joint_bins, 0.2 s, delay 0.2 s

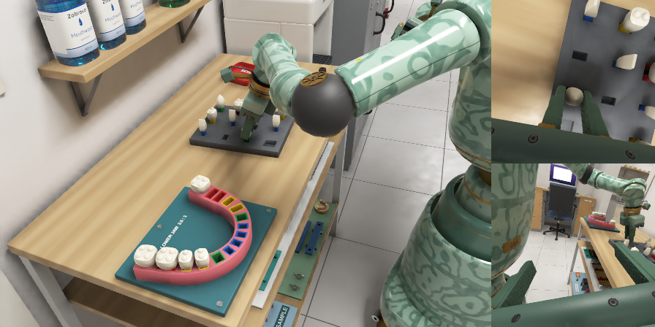R joints 10 46 -24 124 -79 72 -122, 305 -84 136, -18 98 -10, 89 20 41, 110. L joints 68 64 -72 110 -153 90 43, 519 352 49, 33 12 -94, 36 -93 1, 22. Torso joints 267. Camera -36 970 589, 54 -58 -61, -77 -64 -7

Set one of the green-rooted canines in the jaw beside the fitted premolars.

128 128 128 128 128 128 128 255 137 132 130 134 132 139 122 1 128
